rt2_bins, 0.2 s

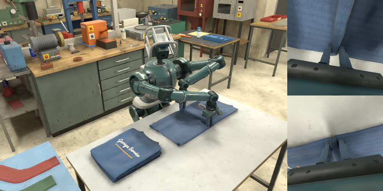R 501 23 817, 1 1 -100, 0 -100 -1, 22. L 258 20 817, 1 0 -100, 0 -100 0, 22. Base. Camera 1242 -1051 1724, -71 52 -48, 61 79 -4

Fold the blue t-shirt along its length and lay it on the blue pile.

0 128 130 128 127 127 127 216 128 130 128 128 128 128 216 128 128 128
